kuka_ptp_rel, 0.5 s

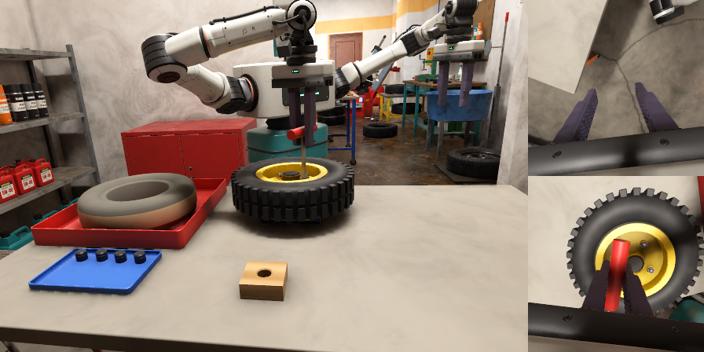R joints 122 55 -98 109 113 -101 -51, 398 -254 1042, 0 0 -100, -96 -29 0, 21. L joints 127 47 -107 88 -65 102 -64, 468 283 1078, 0 0 -100, -97 25 0, 62. Torso joints 312. Base. Camera 970 -781 1197, -78 56 -29, 60 80 -6

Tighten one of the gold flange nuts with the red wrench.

R: PTP_REL {A1 5.24, A2 -0.74, A3 -6.64, A4 -0.15, A5 1.95, A6 2.97, A7 62.58}
R: GRIP(0.0)
